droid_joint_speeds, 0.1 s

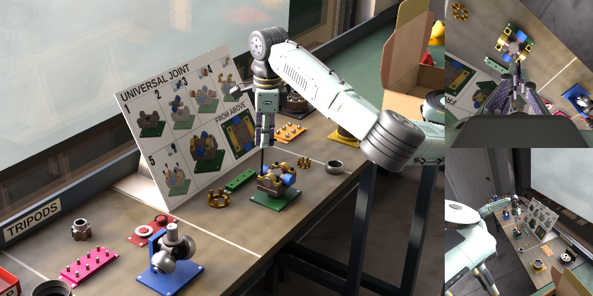R joints -68 111 69 104 -116 -104 126, 655 78 172, 0 0 -100, -18 98 0, 4. Torso joints 619. Base. Camera 497 1368 876, 17 -86 -49, -98 -20 0

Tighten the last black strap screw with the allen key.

[-0.04, 0.37, 0.25, -0.03, -0.22, 0.25, -1.86, 1.00, -0.004, 0.000, 0.000, 0.00]
